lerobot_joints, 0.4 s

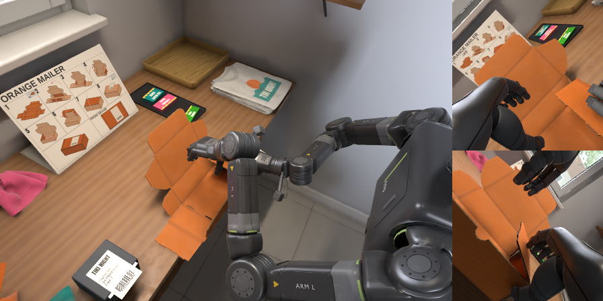R joints 39 31 -73 119 -22 -86 63, 463 -91 77, 51 -21 -83, 86 16 49, 69, tips 15 6 124, 21 92 125, 4 87 125, -12 83 122, -27 85 109. L joints 51 12 -43 99 23 -89 33, 537 22 162, 9 -3 -100, -95 28 -9, 68, tips 15 -5 125, 21 -89 126, 4 -89 126, -12 -89 122, -26 -88 110. Torso joints 345. Base. Camera 272 552 856, 25 -64 -73, -88 -47 10
{"right_j1.pos": 38.8, "right_j2.pos": 30.6, "right_j3.pos": -73.2, "right_j4.pos": 119.3, "right_j5.pos": -21.7, "right_j6.pos": -86.5, "right_j7.pos": 62.8, "right_grip.pos": 71, "right_thumb_x.pos": 14.8, "right_thumb_y.pos": 5.9, "right_thumb_z.pos": 124.1, "right_index_x.pos": 20.7, "right_index_y.pos": 92.3, "right_index_z.pos": 124.7, "right_middle_x.pos": 4.2, "right_middle_y.pos": 86.6, "right_middle_z.pos": 125.1, "right_ring_x.pos": -12.4, "right_ring_y.pos": 83.1, "right_ring_z.pos": 121.7, "right_little_x.pos": -27.5, "right_little_y.pos": 84.8, "right_little_z.pos": 108.9, "left_j1.pos": 50.6, "left_j2.pos": 12.4, "left_j3.pos": -43.2, "left_j4.pos": 99.1, "left_j5.pos": 23.2, "left_j6.pos": -89.1, "left_j7.pos": 32.6, "left_grip.pos": 71, "left_thumb_x.pos": 14.9, "left_thumb_y.pos": -5.3, "left_thumb_z.pos": 124.6, "left_index_x.pos": 21.0, "left_index_y.pos": -88.5, "left_index_z.pos": 125.6, "left_middle_x.pos": 4.0, "left_middle_y.pos": -88.9, "left_middle_z.pos": 125.7, "left_ring_x.pos": -12.4, "left_ring_y.pos": -89.4, "left_ring_z.pos": 122.0, "left_little_x.pos": -26.5, "left_little_y.pos": -87.5, "left_little_z.pos": 109.6, "t1.pos": 345.2, "forward.pos": 0.0, "left.pos": 0.0, "turn_left.pos": 0.0}

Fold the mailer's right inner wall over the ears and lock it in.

{"right_j1.pos": 38.8, "right_j2.pos": 30.8, "right_j3.pos": -73.2, "right_j4.pos": 119.0, "right_j5.pos": -20.9, "right_j6.pos": -86.1, "right_j7.pos": 62.5, "right_grip.pos": 68, "right_thumb_x.pos": 14.8, "right_thumb_y.pos": 7.0, "right_thumb_z.pos": 124.2, "right_index_x.pos": 21.4, "right_index_y.pos": 87.6, "right_index_z.pos": 125.0, "right_middle_x.pos": 4.1, "right_middle_y.pos": 86.3, "right_middle_z.pos": 125.1, "right_ring_x.pos": -12.4, "right_ring_y.pos": 82.9, "right_ring_z.pos": 121.7, "right_little_x.pos": -27.6, "right_little_y.pos": 84.7, "right_little_z.pos": 109.1, "left_j1.pos": 65.3, "left_j2.pos": 8.1, "left_j3.pos": -43.5, "left_j4.pos": 78.6, "left_j5.pos": 28.1, "left_j6.pos": -78.4, "left_j7.pos": 26.6, "left_grip.pos": 71, "left_thumb_x.pos": 15.0, "left_thumb_y.pos": -5.3, "left_thumb_z.pos": 124.6, "left_index_x.pos": 21.0, "left_index_y.pos": -88.8, "left_index_z.pos": 125.6, "left_middle_x.pos": 4.0, "left_middle_y.pos": -89.0, "left_middle_z.pos": 125.7, "left_ring_x.pos": -12.4, "left_ring_y.pos": -89.6, "left_ring_z.pos": 122.0, "left_little_x.pos": -27.3, "left_little_y.pos": -90.2, "left_little_z.pos": 108.7, "t1.pos": 344.9, "forward.pos": -0.1, "left.pos": 0.1, "turn_left.pos": 0.0}
